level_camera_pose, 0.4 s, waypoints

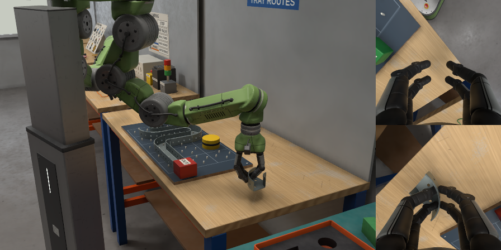R 183 583 1144, 0 100 0, -98 0 22, 0, tips 18 -7 146, 18 6 146, -18 7 146, -18 -6 146. L -355 529 1915, 0 100 0, -96 0 29, 30, tips 18 23 146, 18 -23 147, -18 -23 147, -18 23 147. Base. Camera 1475, -1 34 94, 100 2 0
R546646536500600500402500522000t500500500i500500500m500500500r500500500 L411632729500600500404500529030t500500500i500500500m500500500r500500500 B500500500

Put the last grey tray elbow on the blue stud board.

R546639536500600500402500522000t500520488i500470481m500471481r500530480
